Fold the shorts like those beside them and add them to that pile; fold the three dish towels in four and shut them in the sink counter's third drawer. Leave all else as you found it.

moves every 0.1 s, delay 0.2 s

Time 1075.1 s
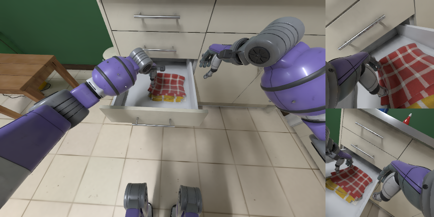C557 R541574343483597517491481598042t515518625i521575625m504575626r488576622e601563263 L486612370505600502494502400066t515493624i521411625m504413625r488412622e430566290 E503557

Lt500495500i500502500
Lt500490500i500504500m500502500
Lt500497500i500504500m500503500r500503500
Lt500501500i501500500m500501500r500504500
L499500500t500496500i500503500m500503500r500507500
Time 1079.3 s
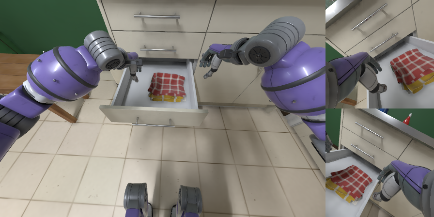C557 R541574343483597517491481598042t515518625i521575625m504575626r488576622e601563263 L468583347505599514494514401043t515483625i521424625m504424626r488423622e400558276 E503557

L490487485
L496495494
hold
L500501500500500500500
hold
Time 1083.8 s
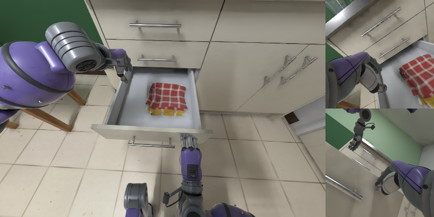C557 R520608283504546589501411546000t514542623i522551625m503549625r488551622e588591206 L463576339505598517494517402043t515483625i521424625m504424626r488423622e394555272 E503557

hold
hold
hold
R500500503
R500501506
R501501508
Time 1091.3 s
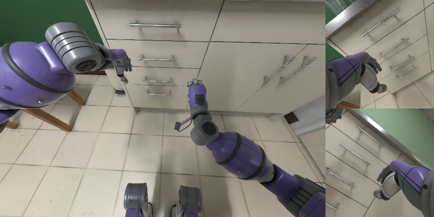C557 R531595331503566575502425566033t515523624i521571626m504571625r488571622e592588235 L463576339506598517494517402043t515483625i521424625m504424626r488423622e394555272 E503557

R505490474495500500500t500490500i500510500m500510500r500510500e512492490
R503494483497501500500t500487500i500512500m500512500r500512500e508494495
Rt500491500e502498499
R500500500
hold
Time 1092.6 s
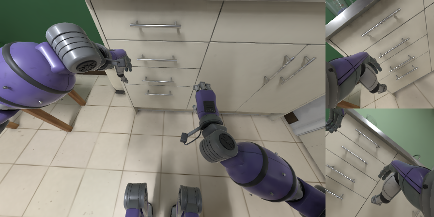C557 R533591321503571571503429571062t515508624i521585626m504585625r488586622e596586232 L463576339505598517494517402043t515483625i521424625m504424626r488423622e394555272 E503557

hold
hold
hold
hold
hold
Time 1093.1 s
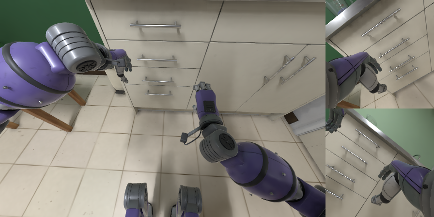C557 R533591321503571571503429571062t515508624i521585626m504585625r488586622e596586232 L463576339505598517494517402043t515483625i521424625m504424626r488423622e394555272 E503557

hold
hold
hold
hold
hold
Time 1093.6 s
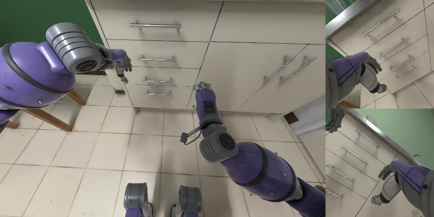C557 R533591321503571571503429571062t515508624i521585626m504585625r488586622e596586232 L463576339505598517494517402043t515483625i521424625m504424626r488423622e394555272 E503557

done
